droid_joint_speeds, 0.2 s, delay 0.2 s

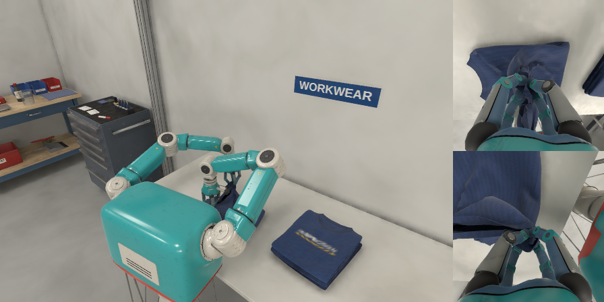R joints 119 36 -87 117 114 -71 -34, 304 -18 177, 0 1 -100, -69 72 0, 2, tips 0 -5 124, 7 0 123, 0 10 124, -13 0 123. L joints 109 25 -88 68 -65 77 17, 507 -18 177, 1 -14 -99, 70 -71 10, 6, tips 0 5 123, 11 0 123, 0 -15 120, -6 0 123. Torso joints 375. Base. Camera -504 -647 1014, 73 48 -48, 53 -85 -4

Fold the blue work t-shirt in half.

[-0.07, -0.28, -0.07, -0.24, -0.09, 0.02, 0.01, 1.00, 0.000, 0.000, 0.000, 0.000, 0.000, 0.000, 0.000, 0.000, 0.000, 0.000, 0.000, 0.000, -0.13, 0.14, -0.06, 0.18, -0.10, -0.14, -0.02, 1.00, 0.000, 0.000, 0.000, 0.000, 0.000, 0.000, 0.000, 0.000, 0.000, 0.000, 0.000, 0.000, 0.000, 0.002, 0.000, 0.00]
